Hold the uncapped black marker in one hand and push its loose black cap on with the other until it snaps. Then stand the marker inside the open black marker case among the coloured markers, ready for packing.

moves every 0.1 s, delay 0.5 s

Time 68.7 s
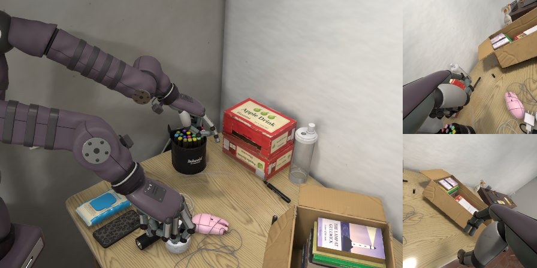C536 R486661386500600500598500483038t515513639i524565640m506566640r491532570l478532563e369592380 L502683492505600502402505483000t535411605i530382640m505469567r491471561l479469557e395589465

L544544511502491497500
L544545511502491497500
L544546510502491497500
L543546511501491497500
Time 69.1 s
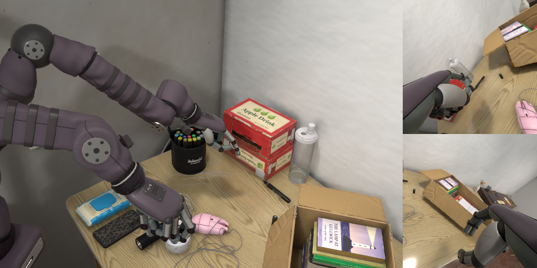C536 R486661386500600500598500483036t515515640i524566641m506566640r491532569l478531563e369592380 L518700495507600503404507473000t535411605i530382640m505469567r491471561l479469557e417599460

L542547511501491497500
L542547511501491497500
L537544510501492497500
L530538510501493497500
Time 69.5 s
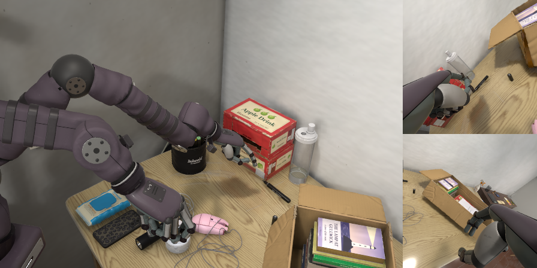C536 R486661386500600500598500483034t516517640i524566640m506566640r491532570l478532563e369592380 L534716499509600504408510463000t535411605i530382640m505469567r491471561l479469557e437616451

L520526507501495498500
L510513504501497498500
hold
hold
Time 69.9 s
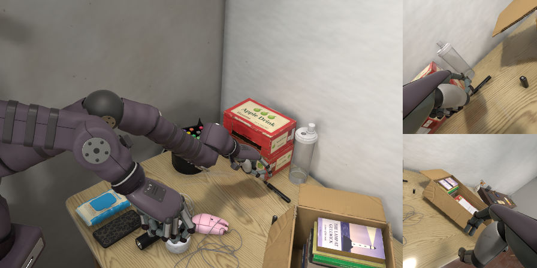C536 R486661386500600500598500483034t516517640i524566640m506566640r491532570l478532563e368592380 L549734503510599506412512453000t535411605i530382640m505469567r491471561l479469557e449638452

hold
hold
hold
L499497499
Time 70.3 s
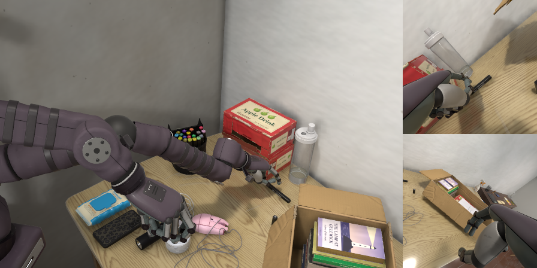C536 R486661386500600500598500483034t516517640i524566640m506566640r491532570l478532563e368592380 L556743506512599507415514449000t535411605i530382640m505469567r491471561l479469557e452650453

R498499498 L499496498
hold
hold
R498499499
hold
